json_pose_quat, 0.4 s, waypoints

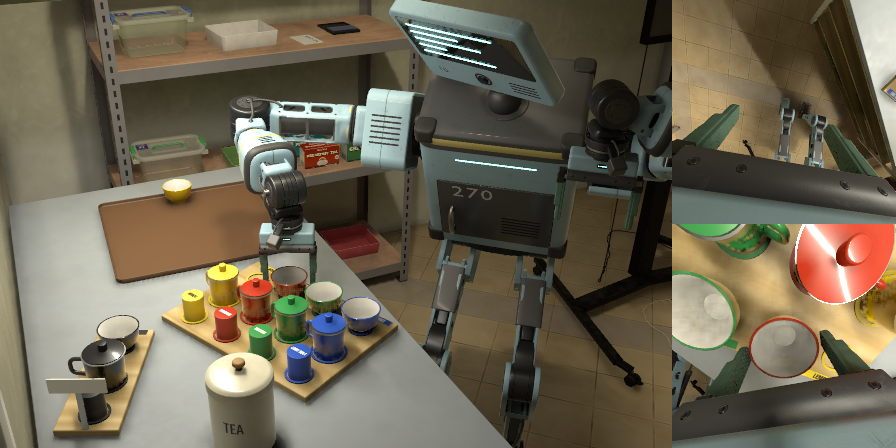R 408 -385 823, 0 0 -100, 31 -95 0, 89. L 391 203 1058, 0 0 -100, 0 -100 0, 110. Base. Camera 1640 151 1654, -84 -29 -46, -33 94 0
{"right": {"position": [0.408, -0.385, 0.823], "rotation": [0.001, -0.988, -0.157, 0.000], "gripper": 0.089}, "left": {"position": [0.391, 0.203, 1.058], "rotation": [0.000, -1.000, 0.000, 0.000], "gripper": 0.110}, "base": [0.000, 0.000, 0.000]}

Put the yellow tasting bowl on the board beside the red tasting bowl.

{"right": {"position": [0.405, -0.389, 0.859]}, "left": {"position": [0.392, 0.203, 1.058]}}
